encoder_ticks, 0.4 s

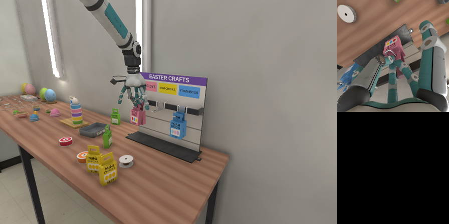R joints -16 42 83 -1 49 7, 683 181 222, 11 2 -99, 98 17 11, 0, tips 0 -7 147, 89 -29 145, 6 7 147, -5 6 149, -89 -29 145. Torso joints 823. Base. Camera 176 -453 422, 73 61 -29, 65 -76 4
1861,2530,2990,2036,2602,2129,0,0,-7,147,89,-29,145,6,7,147,-5,6,149,-89,-29,145,823,0,0,2048

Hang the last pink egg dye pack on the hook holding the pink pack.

1861,2533,2985,2034,2602,2130,3,0,-9,146,89,-29,145,7,9,147,-7,7,148,-89,-29,145,823,0,0,2048
